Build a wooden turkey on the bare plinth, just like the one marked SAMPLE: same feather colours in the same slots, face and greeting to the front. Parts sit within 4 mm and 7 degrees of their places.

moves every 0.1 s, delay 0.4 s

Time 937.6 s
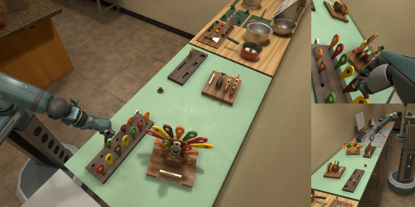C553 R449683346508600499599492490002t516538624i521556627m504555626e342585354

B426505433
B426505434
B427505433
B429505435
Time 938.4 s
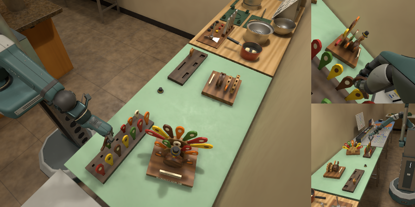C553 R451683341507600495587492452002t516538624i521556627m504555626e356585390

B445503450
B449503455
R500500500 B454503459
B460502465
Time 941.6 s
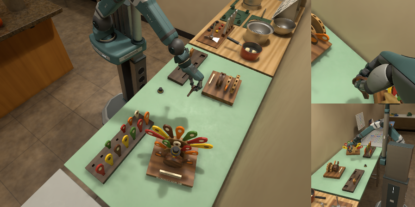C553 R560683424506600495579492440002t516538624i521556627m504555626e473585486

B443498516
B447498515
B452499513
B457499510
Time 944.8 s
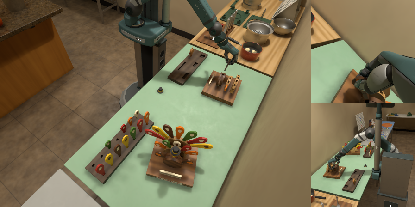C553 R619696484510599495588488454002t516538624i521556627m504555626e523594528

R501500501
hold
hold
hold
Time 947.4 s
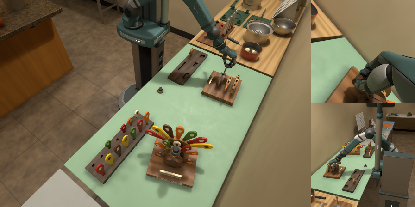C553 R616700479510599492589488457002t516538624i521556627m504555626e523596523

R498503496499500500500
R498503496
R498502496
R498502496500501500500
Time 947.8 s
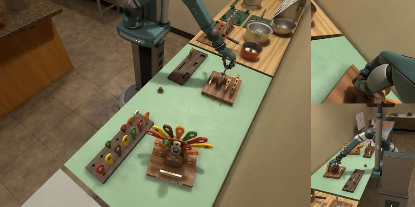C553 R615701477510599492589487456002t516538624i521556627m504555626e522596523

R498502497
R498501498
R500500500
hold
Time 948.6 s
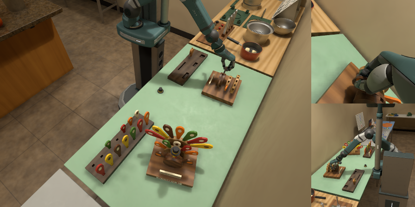C553 R614702475510599491589487456002t517538624i521556627m504555625e523597522

Rt502516494i499489496m500495497
Rt501507498i500496499m500498499
Rt500499500i500501500m500501500
Rt500497500i500503500m500503500
Rt500495500i499504500m500505500
Rt499489500i500513499m500510500
Rt499491500i500509499m500508500
Rt499496500i500505499
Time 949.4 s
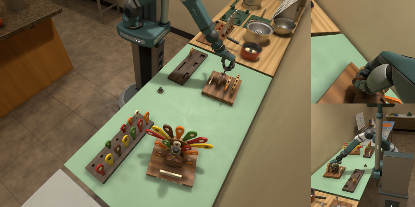C553 R614702475510599491589487456005t517537625i521557627m504557626e523597522

Ri500500499m500501500
hold
R499499501i500499500
R498487500
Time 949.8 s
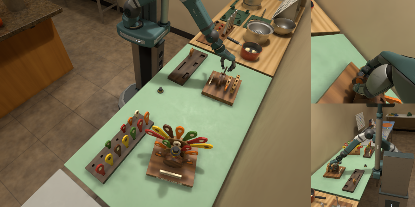C553 R614703475510599491589487456024t516527625i521567626m504566625e523597521

R495472499499500500500
R486464493498500500500
R477463485497501501500
R469470478497502503500
R463478473496502503500
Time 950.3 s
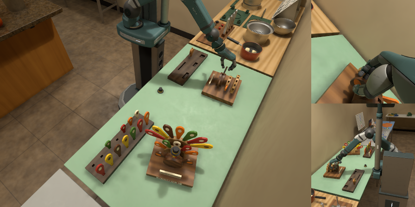C553 R613697475510599491589487456023t515528625i521566626m504566625e520594523

R459485472495502503500
R457490473495502503500
R456493474495502504500
R454495474495502504500
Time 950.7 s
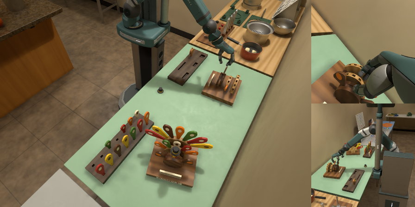C553 R601684466508599486588487455023t515528625i521566626m504566625e510584523

R453498476495502504500
R452500478495502505500
R451503480495502505500
R451504481496503505500
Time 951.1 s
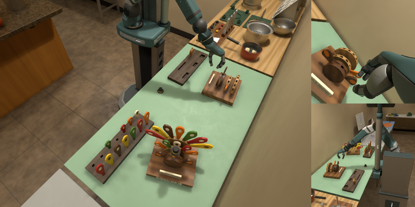C553 R582681455502597478587487453023t515528625i521566626m504566625e500579523

R450506483496503505500
R450508486495502505500
R449511488495502506500
R449512490496502506500
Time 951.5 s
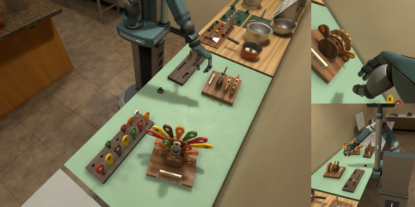C553 R562681447495596471586489451023t515528625i521566626m504566625e492575522

R449515492496503506500
R450517494496503506500
R451519496496502506500
R452521498496502506500
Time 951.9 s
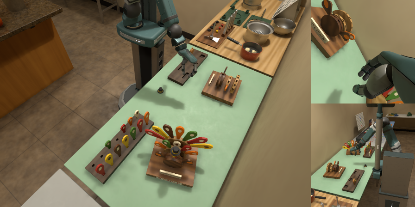C553 R541686442487593465586493449023t515528625i521566626m504566625e486573521

R456521500497502506500
R462520501498502505500
R476513501
R489505500
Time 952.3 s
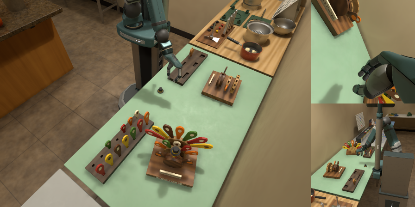C553 R520694440479589460584496446023t515528625i521566626m504566625e482574518

R496500499499500501500
hold
R500500500500500500500
R500500500
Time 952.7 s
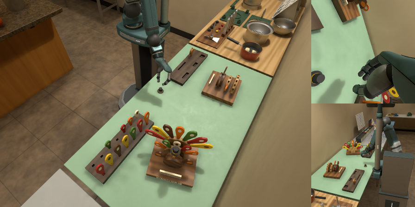C553 R510699441474587459583499445023t515528625i521566626m504566625e480575515

hold
B506500499
B519500496
B535500489
B548499481
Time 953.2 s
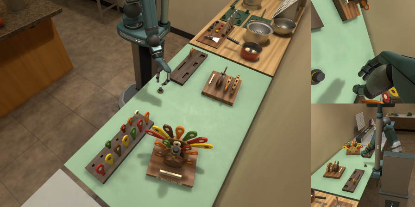C553 R510699441474587459583499445023t515528625i521566626m504566625e480575515

B555498479
B556498480
B552498483
B544498485
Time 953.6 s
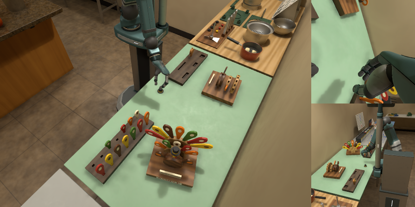C553 R502699429473587459583499445023t515528625i521566626m504566625e473575504

B531498489
B515498494
B510498499
B519498503
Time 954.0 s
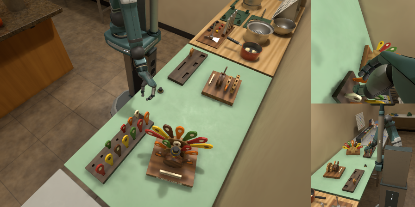C553 R485699409472587460581499441023t515528625i521566626m504566625e459575485

B535498506
B547499507
B555499509
B556499508
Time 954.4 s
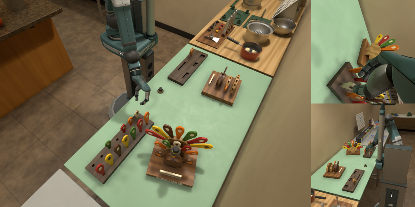C553 R480699404471587460580499440023t515528625i521566626m504566625e454575479

B552499508
B543499507
B530499506
B514499504
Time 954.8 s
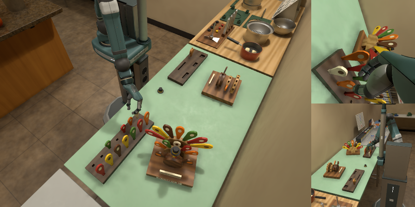C553 R468699386472587460581499441023t515528625i521566626m504566625e442575461

hold
hold
hold
hold
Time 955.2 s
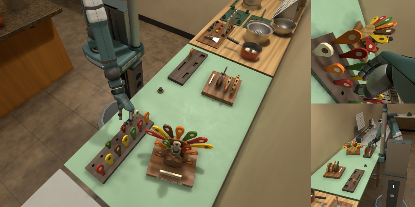C553 R462699375473587459582499443023t515528625i521566626m504566625e435575450

hold
hold
hold
hold
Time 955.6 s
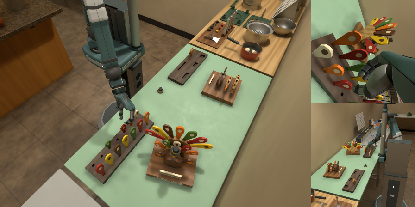C553 R463699375473587459582499443023t515528625i521566626m504566625e435575450

R498514497t500499500i500501500m500501500 B500500500
R496527495500500501500
R495530493500500501500
R496524495499500501500
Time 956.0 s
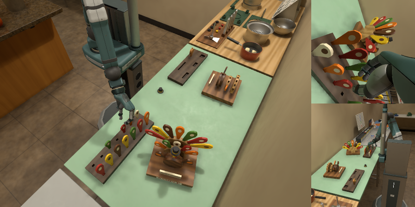C553 R462699375472587459582499443023t515528625i521566626m504566625e435575450

R497513498
hold
hold
hold
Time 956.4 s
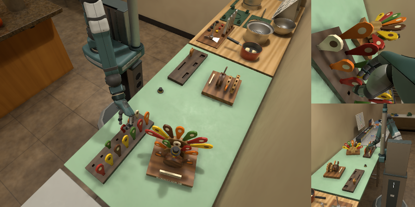C553 R461710373471586459582500442025t515527625i521567626m504567625e438582441

Rt500506500i500494500m500495500
hold
Ri500493500m500495500
Rt500505500i500493500m500494500
Rt500505500i500493500m500495500
Rt500505500i500493500m500494500
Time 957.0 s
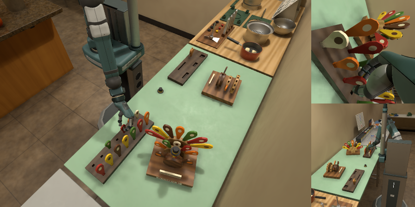C553 R460711373471586459582500442020t515530625i521564626m504565626e438582440

Rt500505500i500493499m500494500
Rt500500499i500498499m500494500
Rt500506498i500494498m500498499
Rt501515495i499490497m501498498
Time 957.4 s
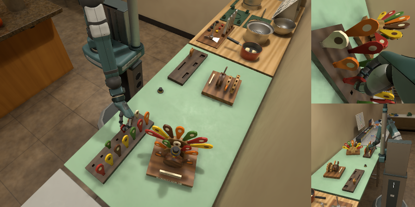C553 R460711373471586459582500442007t515535625i521556626m504558626e438582440

Rt502522492i499486495m501497497
Rt502523492i498484494m501495497
R500498500i498484493m500494497
R500494500t502521492
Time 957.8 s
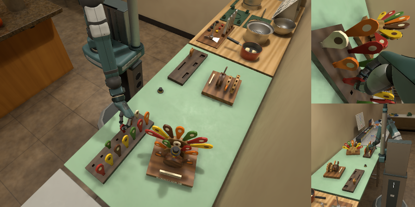C553 R460711373471586459582500442004t515535625i522554626m504554626e438582440

R500489500
R499485501
R499483501
R499480500
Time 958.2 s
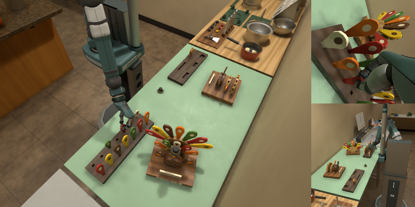C553 R461711373471586459582500442002t515537625i522554626m504555625e438582441

R500483500
R500491500
hold
hold
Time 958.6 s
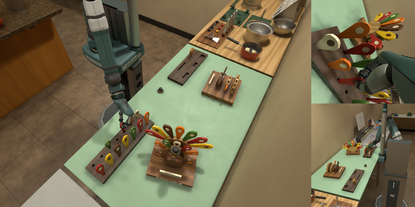C553 R461704373471586459582500442002t515537625i522553626m504555625e436577446

hold
Rt504521492i498490496
hold
hold
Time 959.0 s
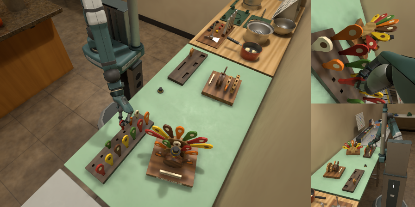C553 R461701373471586459582500442002t515537625i522553626m504555625e435576448

Rt502520492i499487495
hold
Rt501519492i499489496
hold
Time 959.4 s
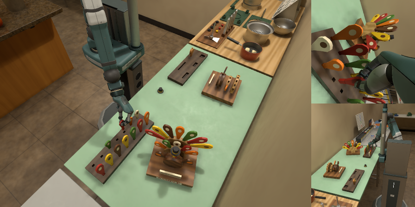C553 R461701373471586459582500442002t516538624i521555627m504555625e435576448

hold
hold
R503483502501500499500
R509466505501500498500
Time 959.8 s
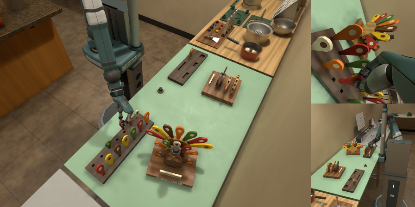C553 R461701373471586459582500442002t516538624i521556627m504555626e435576448

R518457511502499497500
R526457514503498496500
R533459515504498495500
R537463515504498494500
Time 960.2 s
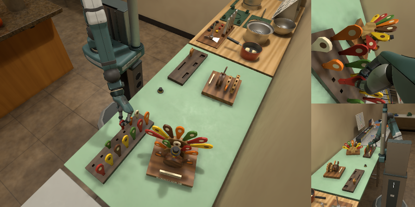C553 R462696373472587459582500442002t516539624i521556627m504556626e433573454

R542466515505498494500
R545469514505498494500
R548474513505498494500
R551478513505498494500
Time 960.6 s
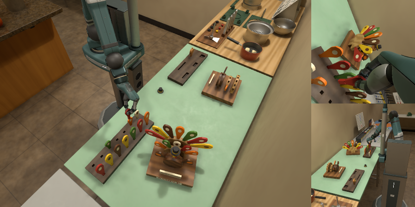C553 R473678379478590462583497444002t516539624i521556627m504556626e431567468

R553483513506498494500
R555487513506498495500
R556491512505497495500
R556495512505498495500
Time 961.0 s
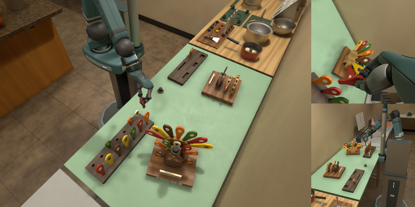C553 R492666385487594468584494447002t516539624i521556627m504556626e432566472

R556499512505498496500
R556503511505498496500
R556506511505498496500
R555508512505498496500
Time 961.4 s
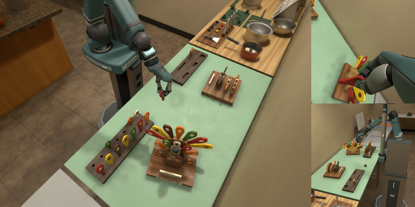C553 R515661390495597476586492449002t516539624i521556627m504556626e440569469

R554510512504498497500
R554512512504498497500
R554514512504499497500
R554517512504499497500
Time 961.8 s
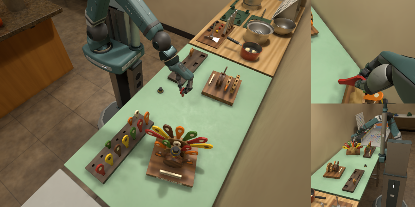C553 R539662394500599484586492450002t516539624i521556627m504556626e452575464

R553518512503499497500
R551518512503499498500
R546518511503499498500
R539516510502499498500
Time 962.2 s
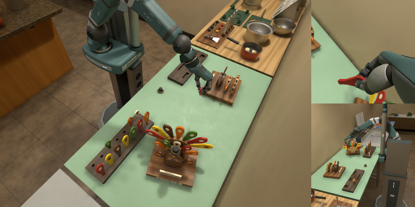C553 R561667399503599491587493452002t516539624i521556627m504556626e467585459

R523510506
R508504503
hold
hold
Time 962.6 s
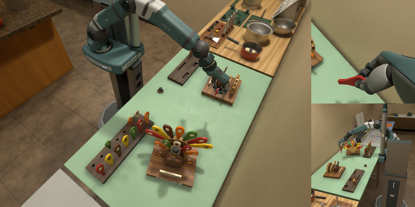C553 R582675404505600496588493453002t516539624i521556627m504556626e480599457

B499500501
B490500503
B476500508
B464500510
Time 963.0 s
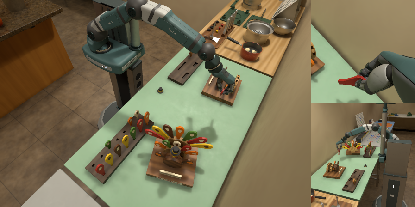C553 R586677405507600496588493453002t516539624i521556627m504556626e481600457

R502500503 B462500511
B472500508
B486500504
B487500499
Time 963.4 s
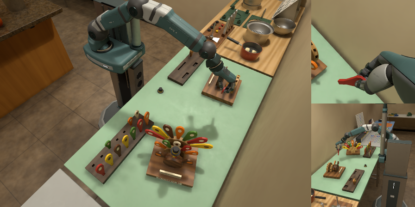C553 R591677413507600497589492455002t516539624i521556627m504556626e487600466

B475500498
B464500497
B463500497
B473500497
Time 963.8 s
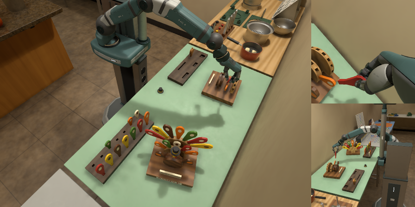C553 R599677425507600496590492457002t516539624i521556627m504556626e492600474

hold
hold
hold
R500500501500500500500
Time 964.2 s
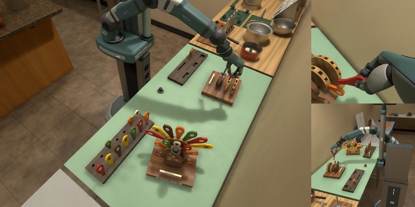C553 R606677437507600496590492456002t516539624i521556627m504556626e499600485

hold
hold
hold
hold
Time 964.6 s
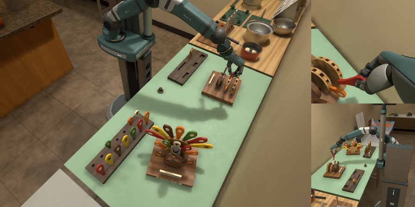C553 R606677436507600496589492456002t516539624i521556627m504556626e499600485

R501512504499499498500
R502523507498499497500
R503525508499499497500
R504519508
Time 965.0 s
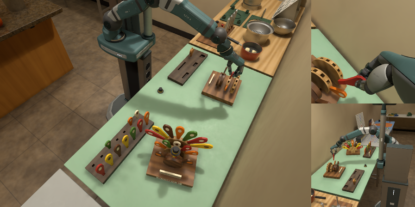C553 R606677436507600496589492456002t516539624i521556627m504556626e499600486

R502510505500499499500
R501503502
R500500501
hold
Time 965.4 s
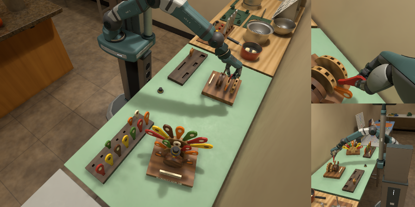C553 R607685439510599495590489457002t516539624i521556627m504556626e501602486

hold
R500500501
R501501502500500499500
R501502502
R501503502
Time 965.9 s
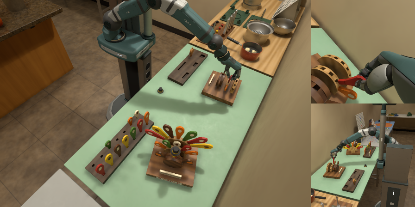C553 R608687440511599495590488458002t516539624i521556627m504556626e501602486

R501503502
R501503502
R501503502
R500503502500499500500
R500504502
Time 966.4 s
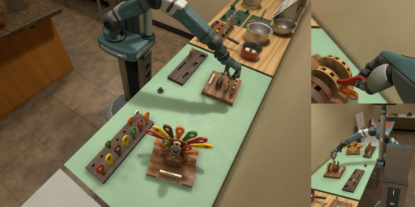C553 R608688441511599495590487458002t516539624i521556627m504556626e502603486

R501504502
R501505503
R501505503
R501505502
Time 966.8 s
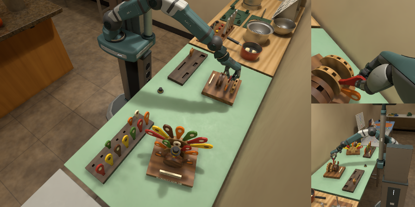C553 R609689441511599495590487458002t516539624i521556627m504556626e502604487

R501504502
R501504503
R501504503
R501503502
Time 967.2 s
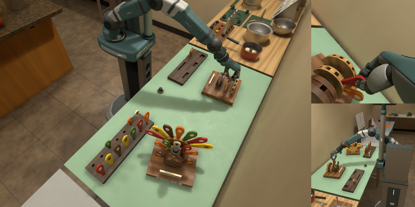C553 R609692443511599495590488458002t516539624i521556627m504556626e503605487

hold
R500501501500500500500
hold
Rt502513495i499491497m500495498
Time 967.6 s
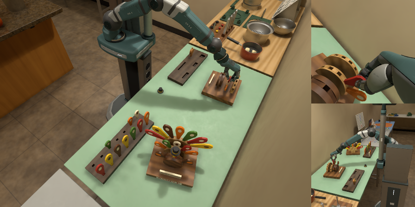C553 R610693443512599495590487459002t516539624i521556627m504556626e504606487

Rt501505498i500497499m500498499
Rt500499500i500501500m500501500
Rt500497500i500503500m500503500
Rt500495500i500505500m500505500
Rt500489500i500515499m500510499
Rt500492500i500508498m500508499
